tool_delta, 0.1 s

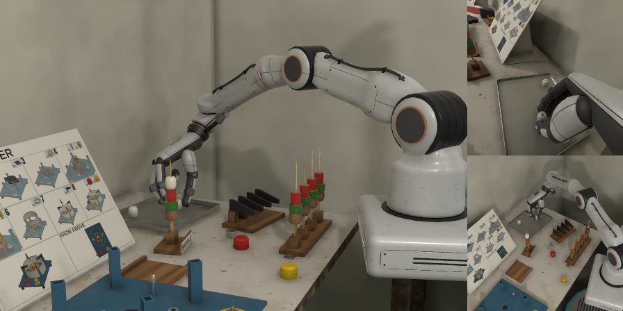R -154 492 1697, 10 94 -33, -95 0 -30, 19, tips 21 46 177, 33 86 179, 9 87 178, -14 58 94, -30 56 84. Base. Camera 522, 0 21 98, 100 0 0

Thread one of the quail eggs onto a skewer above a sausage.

R500500500500500500484t500501500i500493500m500498500r500500500l500500500 B500500500
